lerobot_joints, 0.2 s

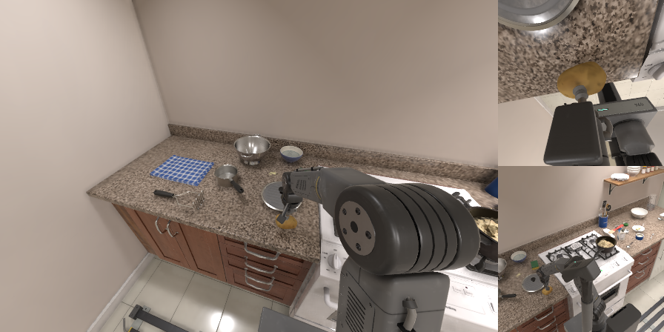R joints -20 18 1 112 0 50 21, 460 155 80, 0 0 -100, 1 -100 0, 0. Torso joints 495. Base. Camera 23 178 650, 76 24 -60, 30 -95 0
{"j1.pos": -20.1, "j2.pos": 18.0, "j3.pos": 1.3, "j4.pos": 111.8, "j5.pos": -0.4, "j6.pos": 50.2, "j7.pos": 21.1, "grip.pos": 0, "t1.pos": 495.1, "forward.pos": 0.0, "left.pos": 0.0, "turn_left.pos": 0.0}

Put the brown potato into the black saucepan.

{"j1.pos": -19.7, "j2.pos": 13.7, "j3.pos": 1.3, "j4.pos": 108.4, "j5.pos": -0.4, "j6.pos": 58.0, "j7.pos": 20.6, "grip.pos": 0, "t1.pos": 495.2, "forward.pos": 0.0, "left.pos": -0.1, "turn_left.pos": 0.0}
